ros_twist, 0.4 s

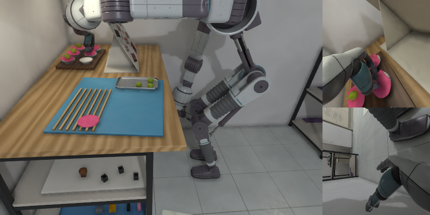R 6 -358 232, -80 -60 1, -47 62 -62, 119, tips 21 -14 152, 30 130 154, 6 130 155. L 815 -53 865, 0 -3 -100, -3 100 -3, 0, tips 24 -44 133, 28 -64 135, 9 -56 78. Base. Camera 333 1229 1306, 2 -84 -54, -100 -5 3

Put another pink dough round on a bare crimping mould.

right_twist: {linear: {x: 0.000, y: 0.000, z: 0.000}, angular: {x: 0.00, y: 0.00, z: 0.00}}
right_gripper: {position: 0.119}
right_thumb: {thumb_x: 0.000, thumb_y: 0.000, thumb_z: 0.000}
right_index: {index_x: 0.000, index_y: 0.000, index_z: 0.000}
right_middle: {middle_x: 0.000, middle_y: 0.000, middle_z: 0.000}
left_twist: {linear: {x: 0.000, y: 0.000, z: 0.000}, angular: {x: 0.00, y: 0.00, z: 0.00}}
left_gripper: {position: 0.003}
left_thumb: {thumb_x: -0.002, thumb_y: 0.023, thumb_z: 0.006}
left_index: {index_x: -0.008, index_y: -0.040, index_z: 0.004}
left_middle: {middle_x: 0.000, middle_y: 0.008, middle_z: 0.029}
cmd_vel: {linear: {x: 0.000, y: 0.000}, angular: {z: 0.000}}
